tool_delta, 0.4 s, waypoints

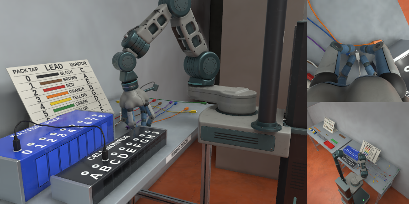R -50 334 995, 21 97 8, -33 15 -93, 28, tips 0 -24 157, 22 0 156, 0 22 156, -23 0 156. Base. Camera 360, 0 23 97, 100 1 0

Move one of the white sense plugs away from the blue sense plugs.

R499502510500500500497t500505500i497500501m500497501r503500501 B500500500
